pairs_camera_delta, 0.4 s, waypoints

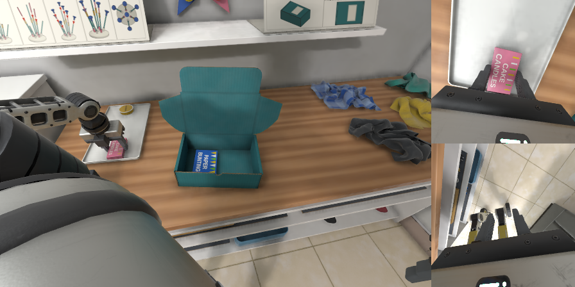R 343 225 283, 0 70 72, 76 47 -45, 40. L -359 14 652, -3 53 85, 99 -12 11, 51. Base. Head 40 46. Camera 500, 0 -69 -72

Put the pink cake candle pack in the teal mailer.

R: position x=+0 y=+0 z=+0 | L: position x=+2 y=-17 z=-28 grip=-1 | base forward=+0 left=+0 turn_left=+0.0
